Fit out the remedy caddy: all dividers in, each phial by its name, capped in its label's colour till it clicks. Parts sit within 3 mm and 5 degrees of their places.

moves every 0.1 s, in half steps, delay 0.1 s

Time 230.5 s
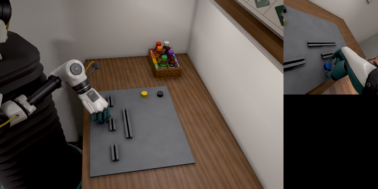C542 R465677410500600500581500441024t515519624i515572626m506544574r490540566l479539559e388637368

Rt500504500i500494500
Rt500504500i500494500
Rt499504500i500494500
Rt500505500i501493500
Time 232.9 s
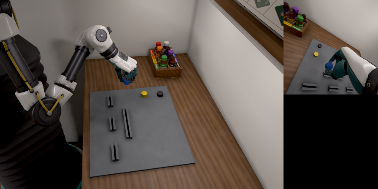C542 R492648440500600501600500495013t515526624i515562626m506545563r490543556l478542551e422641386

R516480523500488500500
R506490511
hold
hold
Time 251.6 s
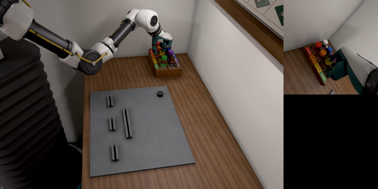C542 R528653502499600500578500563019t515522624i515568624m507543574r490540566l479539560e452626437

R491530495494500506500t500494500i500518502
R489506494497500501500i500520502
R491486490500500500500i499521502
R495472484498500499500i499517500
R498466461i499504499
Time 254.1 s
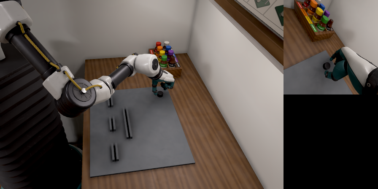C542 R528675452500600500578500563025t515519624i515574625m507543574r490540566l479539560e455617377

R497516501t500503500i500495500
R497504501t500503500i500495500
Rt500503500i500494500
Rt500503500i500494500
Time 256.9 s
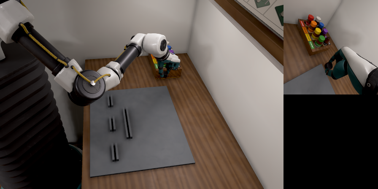C542 R534657467500600500570500572013t515525624i515563626m506545562r490543556l478542551e461618389

R535468603501486498500
R534470598501486498500
R532472591501488498500
R526476574503490499500
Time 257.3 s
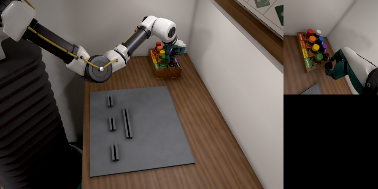C542 R541652487500600501563499578013t515525624i515563626m506545562r490543556l478542551e463621418

R517480554503492499500
R509486530
R502490513501498498500
hold
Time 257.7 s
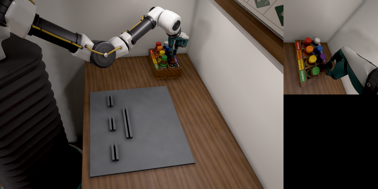C542 R544649497500600502559498581013t515525624i515563626m506545562r490543556l478542551e464615433

hold
hold
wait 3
R497496497
hold
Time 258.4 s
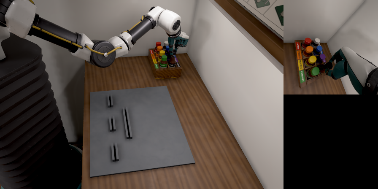C542 R545649497501600502559498581013t515525624i515563626m506545562r490543556l478542551e464615434

hold
hold
R496506501499500504500
R497518501497500508500
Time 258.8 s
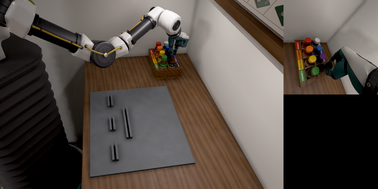C542 R545649497501600502559498581013t515525624i515563626m506545562r490543556l478542551e464615434

R497522501
R498518499
R496514499
R496512499
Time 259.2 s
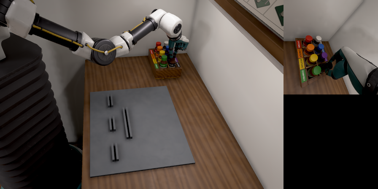C542 R545654497497600501559501581013t515525624i515563626m506545562r490543556l478542551e465614436

R496510501
R496510499498500499500
R496506499
hold
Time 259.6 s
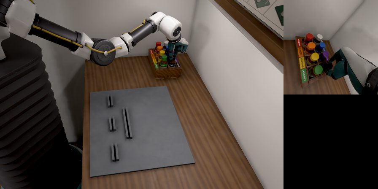C542 R545657497498600500559501581013t516525624i515563626m506545562r490543556l478542551e464614436

hold
R498498499t500507498i501493498
R498496499t500499500i500499500
R496492499t500498500i500502500
R496488499t500497500i500504500
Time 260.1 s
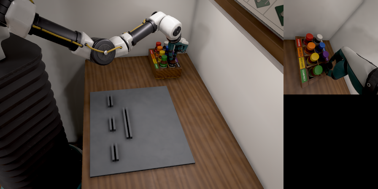C542 R545657497498600500559501581015t515524624i515563626m506545562r490543556l478542551e464614437

R496476499501500498500t500494500i500510500m500500502r500499502l500499501
R493468496500500494500t500495500m500499507r500496503l501497503
R485470482t499500500i500505500m500500507r500499505l500499504
R474480470t500502500m500500506r500499503l500499503
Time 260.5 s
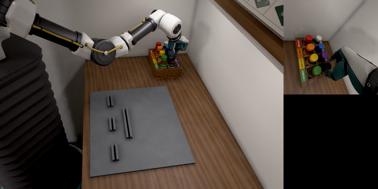C542 R545653497499600500559501581024t515519624i515572626m506544565r490541558l478540552e464615435

R475490468m500499505r500501505l500501504
R480496477t500501500l501499504
R489502488m500500502r500501503l501499504
R493506496m500500502r500500502
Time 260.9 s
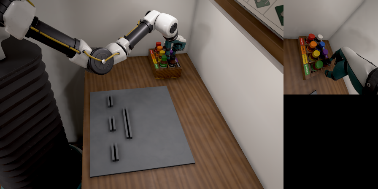C542 R541651492500600500559500581023t515520624i515573626m506543573r490541563l478540557e463619427

R496512501499500502500
R497516501497500503500m500500501r500499501
R496522499494500504500r500499501
R496530499492500506500
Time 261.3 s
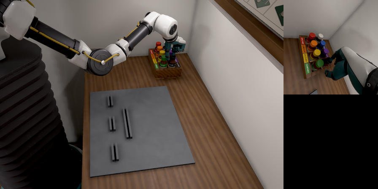C542 R541652491500600500559500581022t515521624i515572625m506543574r490541565l479539560e463619427

R496538499491500508500i500501500
R497546497491500508500
hold
Ri499503502
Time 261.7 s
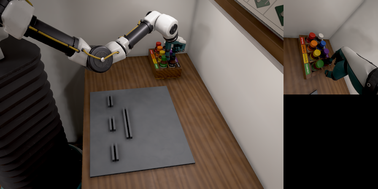C542 R541653492500600499559501581021t515521624i515570624m506543574r490540566l479539560e463618430

R492542493491500508500i499504502
Ri499505503
Ri499506503
R492530493494500506500t500487500i500522502
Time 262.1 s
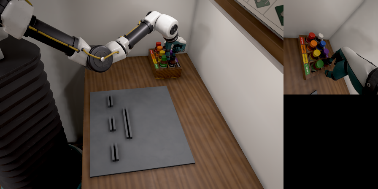C542 R541653492500600499559501581020t515521624i515569624m506543574r490540566l479539560e463618430

R491506490499500502500t500485500i500528500
R492484493500500500500i500529499
R494464498500500500500t500495500i500520498
R480436504i500501500
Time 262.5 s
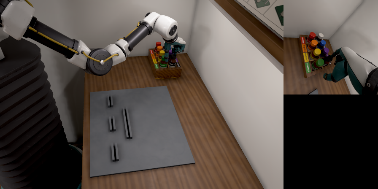C542 R540653490500600500559500581046t515507624i515594625m506543574r490540566l479539560e463619426

R454424499i500490501
R427422492i500488501
R411428489
R402436490
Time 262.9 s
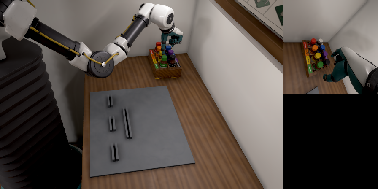C542 R534640491500600500559500581046t515506624i515590625m506543574r490540566l479539560e463620422

R399440491
R401444492
R410450493
R422458495
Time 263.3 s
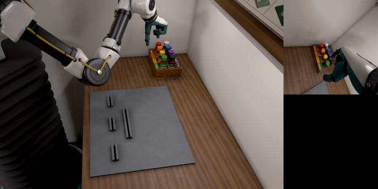C542 R515629489500600500559499581045t515506624i515588625m506543574r490540566l479539560e461623414

R442468497
R465480499
R483490501
hold
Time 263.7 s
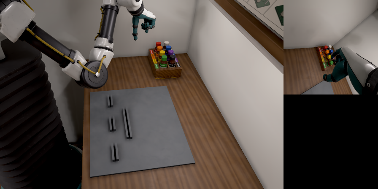C542 R503622488500600500559500581045t515506624i515588625m506543574r490540566l479539560e459624414

hold
hold
R497496501
hold
R497496503
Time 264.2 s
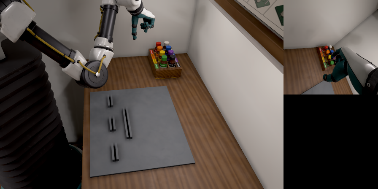C542 R503622488500600500559500581045t515506624i515588625m506543574r490540566l479539560e459624414

hold
hold
hold
hold
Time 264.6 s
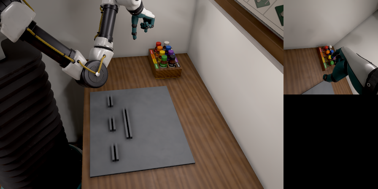C542 R503622488500600500559500581045t515506624i515588625m506543574r490540566l479539560e459625415

hold
hold
hold
hold
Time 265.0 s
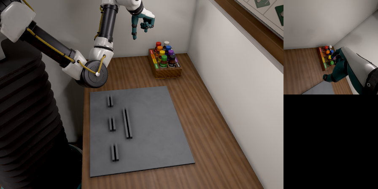C542 R503622488500600500559500581045t515506624i515588625m506543574r490540566l479539560e459625415

hold
hold
hold
hold
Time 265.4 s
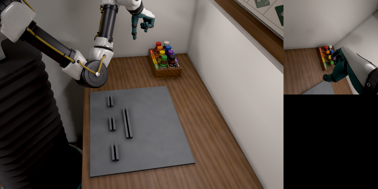C542 R503622488500600500559500581045t515506624i515588625m506543574r490540566l479539560e459625415

done
